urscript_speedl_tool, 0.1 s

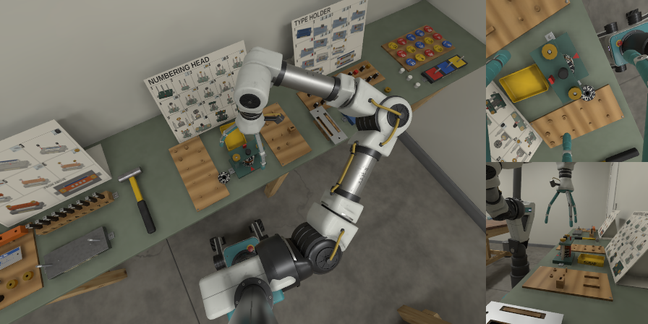R 19 667 320, 0 100 0, -51 0 -86, 175, tips 0 -96 200, 83 48 200, -83 48 200. Camera 867, 0 93 36, 100 0 0

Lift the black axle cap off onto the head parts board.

speedl(in_tool([-0.002, -0.001, 0.021, 0.00, 0.00, 0.00]), a=5)
rq_move(10)
set_thumb([0.000, 0.050, 0.000])
set_index([-0.045, -0.025, 0.000])
set_middle([0.045, -0.025, 0.000])
